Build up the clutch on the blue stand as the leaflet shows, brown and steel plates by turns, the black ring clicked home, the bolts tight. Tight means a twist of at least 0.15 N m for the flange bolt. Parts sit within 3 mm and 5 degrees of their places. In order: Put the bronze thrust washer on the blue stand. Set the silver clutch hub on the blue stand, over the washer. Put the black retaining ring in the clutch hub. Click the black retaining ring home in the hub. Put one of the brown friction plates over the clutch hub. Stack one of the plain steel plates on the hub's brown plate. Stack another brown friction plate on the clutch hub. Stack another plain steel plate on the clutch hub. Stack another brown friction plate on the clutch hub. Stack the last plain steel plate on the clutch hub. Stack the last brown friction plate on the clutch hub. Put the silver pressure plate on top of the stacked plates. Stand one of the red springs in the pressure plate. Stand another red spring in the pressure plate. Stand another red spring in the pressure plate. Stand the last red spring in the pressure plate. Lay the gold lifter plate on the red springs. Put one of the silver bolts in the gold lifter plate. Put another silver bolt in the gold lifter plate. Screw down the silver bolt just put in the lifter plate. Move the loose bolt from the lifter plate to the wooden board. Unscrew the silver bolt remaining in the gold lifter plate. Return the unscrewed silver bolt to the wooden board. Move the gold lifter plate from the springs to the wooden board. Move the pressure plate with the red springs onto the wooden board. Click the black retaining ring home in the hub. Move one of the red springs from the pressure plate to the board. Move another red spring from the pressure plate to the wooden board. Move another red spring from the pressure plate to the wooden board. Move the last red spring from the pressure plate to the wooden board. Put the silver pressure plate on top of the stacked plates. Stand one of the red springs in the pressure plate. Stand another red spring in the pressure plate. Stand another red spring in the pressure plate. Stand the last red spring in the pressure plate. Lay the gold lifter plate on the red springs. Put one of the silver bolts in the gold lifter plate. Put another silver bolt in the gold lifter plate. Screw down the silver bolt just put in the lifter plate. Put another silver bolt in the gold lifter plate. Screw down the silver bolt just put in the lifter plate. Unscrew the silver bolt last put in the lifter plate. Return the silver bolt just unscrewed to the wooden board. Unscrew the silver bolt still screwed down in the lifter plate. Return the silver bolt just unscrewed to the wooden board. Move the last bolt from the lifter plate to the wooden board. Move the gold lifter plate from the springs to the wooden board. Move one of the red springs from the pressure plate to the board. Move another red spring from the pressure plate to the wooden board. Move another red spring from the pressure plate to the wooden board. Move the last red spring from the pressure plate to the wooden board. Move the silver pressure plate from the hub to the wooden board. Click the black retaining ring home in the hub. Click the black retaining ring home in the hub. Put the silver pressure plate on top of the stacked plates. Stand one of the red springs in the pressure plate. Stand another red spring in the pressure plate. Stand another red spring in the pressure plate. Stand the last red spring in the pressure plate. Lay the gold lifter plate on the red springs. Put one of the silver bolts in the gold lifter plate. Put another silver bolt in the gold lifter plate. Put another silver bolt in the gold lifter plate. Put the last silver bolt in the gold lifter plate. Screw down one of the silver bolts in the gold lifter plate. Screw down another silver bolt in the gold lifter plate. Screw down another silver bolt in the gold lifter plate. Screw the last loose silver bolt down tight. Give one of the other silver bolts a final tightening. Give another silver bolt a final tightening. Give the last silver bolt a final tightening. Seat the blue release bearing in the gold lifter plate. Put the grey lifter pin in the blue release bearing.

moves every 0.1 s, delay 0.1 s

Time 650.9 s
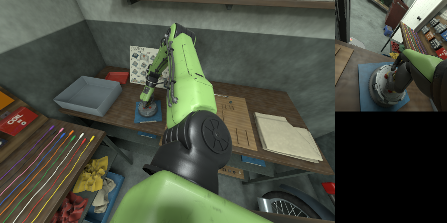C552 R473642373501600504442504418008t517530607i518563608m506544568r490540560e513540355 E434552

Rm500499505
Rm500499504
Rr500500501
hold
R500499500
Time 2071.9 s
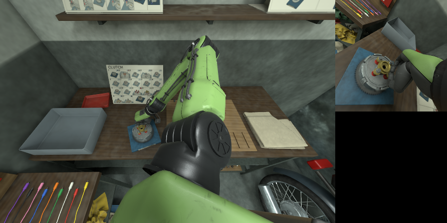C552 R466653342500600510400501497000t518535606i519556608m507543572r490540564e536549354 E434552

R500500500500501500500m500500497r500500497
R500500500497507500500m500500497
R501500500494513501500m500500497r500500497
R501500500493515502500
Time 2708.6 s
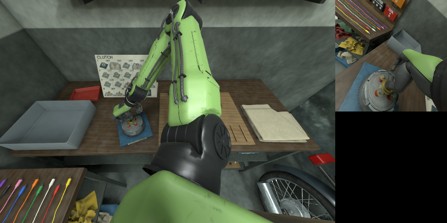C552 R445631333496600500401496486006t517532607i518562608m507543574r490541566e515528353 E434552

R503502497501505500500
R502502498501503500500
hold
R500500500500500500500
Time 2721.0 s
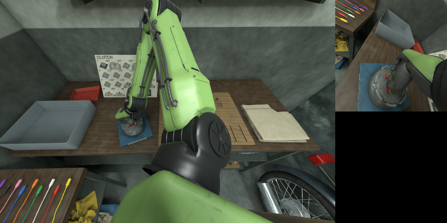C552 R447636331504600499403504524005t518533606i518562608m506544574r490541566e499523349 E434552

Rt500503500i501495500
Rt500504500
Rt500504500i501494500
R500500500t500498500i500494500
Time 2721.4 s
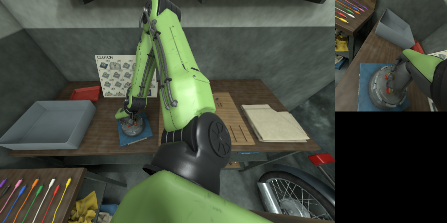C552 R447636331505600499403505524002t518534607i519559608m506544574r490541566e499523349 E434552

Ri500495500
Rt500499499i500499499
Rt501508495i502492494m500500498r500500499
Rt502517491i503486489m500500497r500500497
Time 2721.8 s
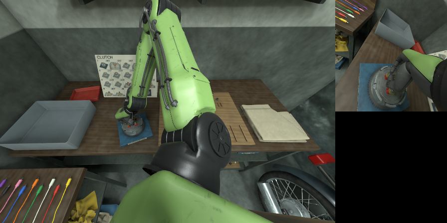C552 R447636332505600500403504524001t518533607i519554609m506544574r490541566e499523349 E434552

Rt503522486i505481485m500500497
Rm500500497r500500497
Rt503523485i505479484m500500497r500500497
Rm500500497
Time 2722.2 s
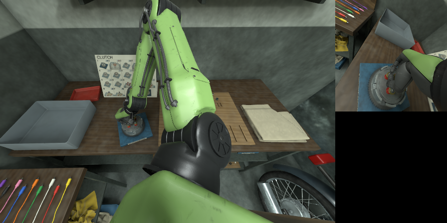C552 R447636332505600499403505524000t518534606i519555608m506544571r490541563e499523349 E434552

Rm500500497r500501497
hold
Rm500500497r500501497
hold
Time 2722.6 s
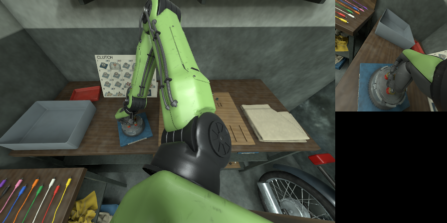C552 R447636332505600499403505524000t517535607i519555609m506544567r490541559e499523349 E434552

Rm500500497r500501498
hold
hold
Rm500501498r500501499
hold
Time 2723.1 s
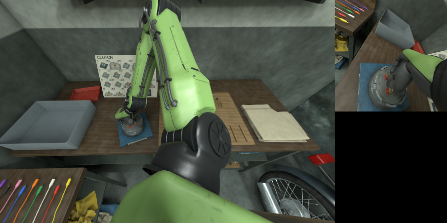C552 R447635332504600499403504524000t518535607i519555609m507545563r490543556e499523349 E434552

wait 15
R500500500500502501500
R500500500500504501500
R500500500500505501500
R501500500500505501500
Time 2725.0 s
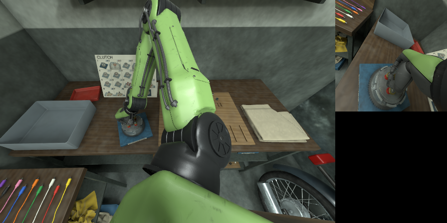C552 R447635331504600499404504527000t517535607i519555609m507545562r490544556e499523349 E434552

R501501500501505501500
R500501500501505501500
R500501500500505501500
R501500501500505501500
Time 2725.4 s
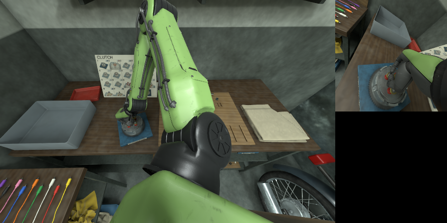C552 R447635332503600500406502534000t517535607i519555609m507545562r490544556e496523349 E434552

R501500501500505502500
R500501501500506501500
R500501500501505501500
R501500500501505501500
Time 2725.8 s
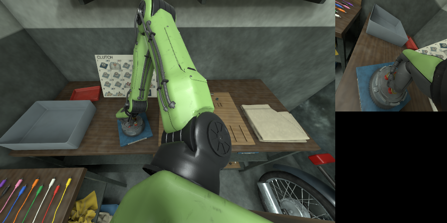C552 R447635332501600499409501541000t517535607i519555609m507545562r490544556e494523348 E434552

hold
hold
hold
hold
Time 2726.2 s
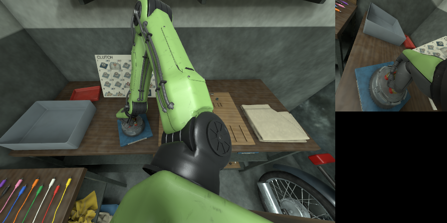C552 R447635332499600500411499545000t516535607i519555609m507545562r490544556e493523348 E434552

hold
R500501501500502501500
R500501501500504501500
R501501501500504501500
R501501501500504502500
R501501501500505502500
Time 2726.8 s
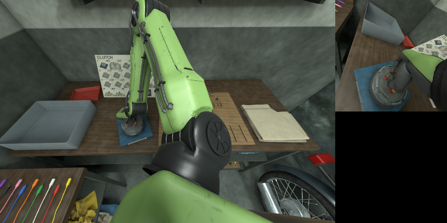C552 R447635332498600500412498548000t516535607i519555609m507545562r490544556e492523348 E434552

R500501501500505502500
R500501501500504502500
R501501501500504502500
hold
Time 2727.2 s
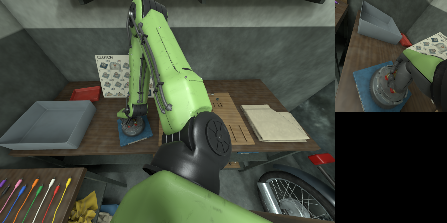C552 R447635332496600500416497554000t516535607i519555609m507545562r490544556e490524347 E434552

hold
hold
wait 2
R500501501500502501500
R500501501499503501500
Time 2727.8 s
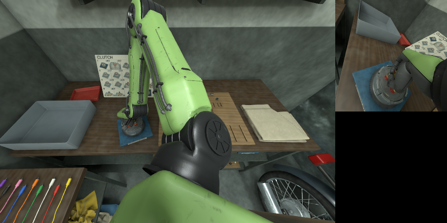C552 R447635332495600500417496556000t516535607i519555609m507545562r490544556e489524347 E434552

R500501501499503501500
R501501501500503501500
R501501501500504501500
R500501501500504502500
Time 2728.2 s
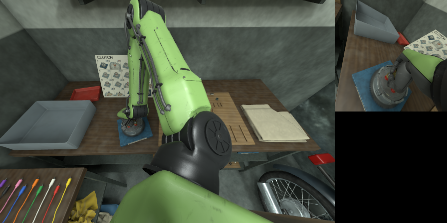C552 R447635332494600500419495559000t516535607i519555609m507545562r490544556e488524347 E434552

R500501500500503501500
R501501501500503501500
Rt505522485i505478482
hold
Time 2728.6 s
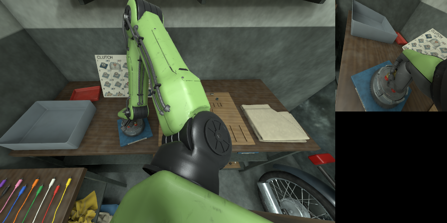C552 R447635332492600500422494562000t516535607i518555609m507545562r490544556e487524346 E434552

R500501500
hold
hold
Rt502512494i502487492
Rt499500500i500499500
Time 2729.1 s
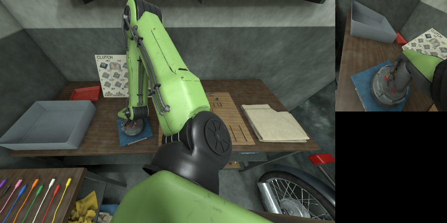C552 R447635332492600500422493562000t517535607i519555609m507545562r490544556e486524346 E434552

Rt500498500i500501500
Rt500497500i499503500
Rt500495501i499505500
Rt500497500i499507500m500499503r500499502
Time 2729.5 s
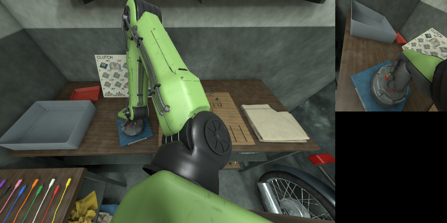C552 R447636332492600500422494562002t517533607i519556609m507545562r490544556e486524346 E434552

Rt501500500i500505499m500499506r500499505
Ri500502499m500500507r500499505
Rm500500506r500499505
Rm500500506r500499505
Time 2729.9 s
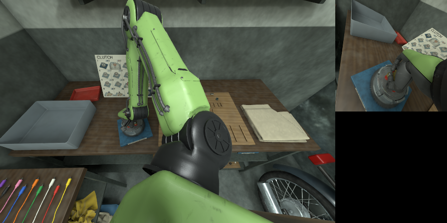C552 R447636332492600500422494563007t517531607i518562608m507544568r490542560e486525346 E434552

Rt500501500r500499504
Rm500500503r500499503
hold
hold
